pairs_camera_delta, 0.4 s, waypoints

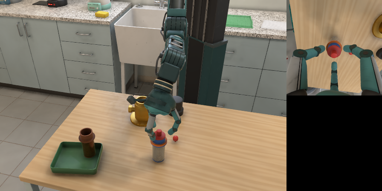R 53 117 922, 0 84 54, 56 -45 70, 58, tips 0 -37 152, 32 19 153, -33 19 153. Base. Camera 1603, -1 -83 -55

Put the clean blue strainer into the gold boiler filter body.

position x=+0 y=+19 z=+12 grip=-1 thumb thumb_x=+0 thumb_y=-1 thumb_z=-1 index index_x=+0 index_y=+0 index_z=+0 middle middle_x=+0 middle_y=+0 middle_z=+0 | base forward=+0 left=+0 turn_left=+0.0
